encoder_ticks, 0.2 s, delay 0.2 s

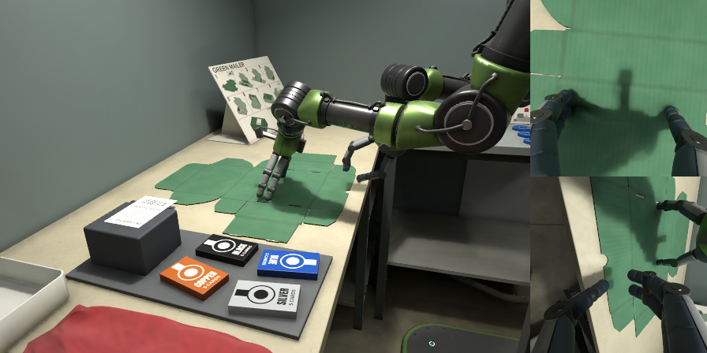R joints -42 -13 116 -1 -102 42, 392 -23 48, 66 0 -75, 75 0 66, 26, tips 0 -22 145, 12 21 147, -12 21 147. L joints -17 11 84 34 -70 95, 586 25 18, 32 2 -95, -1 -100 -2, 126, tips 0 73 145, 12 -72 147, -12 -74 146. Torso joints 654. Base. Camera 294 879 393, 32 -87 -37, -94 -33 -4
1569,1903,3365,2037,887,2526,26,0,-22,145,12,21,147,-12,21,147,1860,2179,3002,2440,1247,3125,126,0,73,145,12,-72,147,-12,-74,146,654,0,0,2048

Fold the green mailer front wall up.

1571,1905,3359,2040,889,2523,26,0,-22,145,12,21,147,-12,21,147,1860,2179,2978,2441,1260,3116,126,0,74,145,12,-72,147,-12,-70,148,653,0,0,2048
